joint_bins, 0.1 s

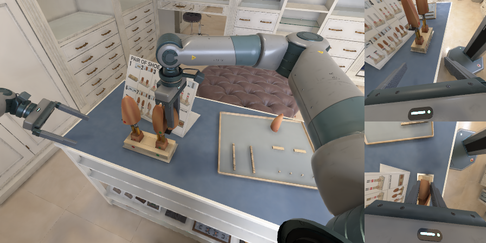R joints 91 35 -89 110 -89 91 -152, 564 -141 221, -1 0 -100, -73 69 0, 33. L joints 76 29 -90 36 138 -90 73, 721 221 134, -24 -75 -62, -95 30 0, 128. Torso joints 811. Base. Head -19 46. Camera 134 -25 677, 65 -23 -72, -33 -95 0

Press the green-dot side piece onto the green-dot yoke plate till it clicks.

127 127 128 127 127 127 125 47 128 128 128 128 128 128 128 255 128 128 128 128 128 128
